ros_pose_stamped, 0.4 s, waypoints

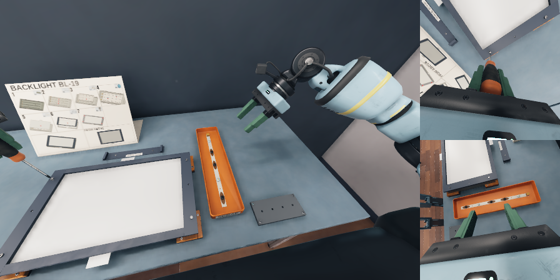R 521 -190 215, 1 65 -76, 100 0 1, 62. L 528 487 207, 0 -1 -100, -70 71 -1, 29. Base. Head -10 45. Camera 182 -15 492, 70 -13 -70, -18 -98 0
right_pose: {position: {x: 0.5210, y: -0.1900, z: 0.2151}, orientation: {x: -0.663, y: -0.665, z: -0.246, w: 0.241}}
right_gripper: {position: 0.0616}
left_pose: {position: {x: 0.5280, y: 0.4867, z: 0.2072}, orientation: {x: -0.381, y: 0.925, z: -0.005, w: 0.000}}
left_gripper: {position: 0.0290}
base: {forward: 0.0000, left: 0.0000, turn_left: 0.000}
head: {pan: -0.178, tilt: 0.780}

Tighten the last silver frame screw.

right_pose: {position: {x: 0.5211, y: -0.1899, z: 0.2148}, orientation: {x: -0.662, y: -0.665, z: -0.245, w: 0.242}}
left_pose: {position: {x: 0.5243, y: 0.4879, z: 0.2075}, orientation: {x: -0.755, y: 0.656, z: -0.004, w: -0.003}}
left_gripper: {position: 0.0003}
base: {forward: -0.0001, left: 0.0001, turn_left: 0.000}
